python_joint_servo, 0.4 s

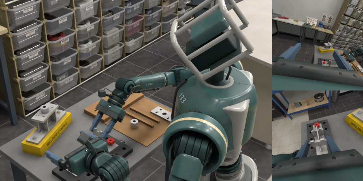R joints 44 41 -54 114 -111 56 -11, 458 -35 130, 29 70 -66, 92 -38 0, 55. L joints 7 34 43 139 -100 81 -5, 395 318 363, 87 -46 -18, -46 -89 3, 110. Torso joints 419. Base. Camera -78 1122 1124, 27 -80 -54, -95 -31 0
right.servo_j([0.773, 0.715, -0.944, 1.986, -1.942, 0.977, -0.191])
right.gripper.move(0.055)
left.servo_j([0.131, 0.591, 0.758, 2.434, -1.742, 1.410, -0.090])
left.gripper.move(0.110)
torso.move(0.419)
base.move(0.000, 0.000, 0.000)

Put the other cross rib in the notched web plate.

right.servo_j([0.743, 0.715, -0.957, 1.968, -1.957, 0.944, -0.218])
right.gripper.move(0.045)
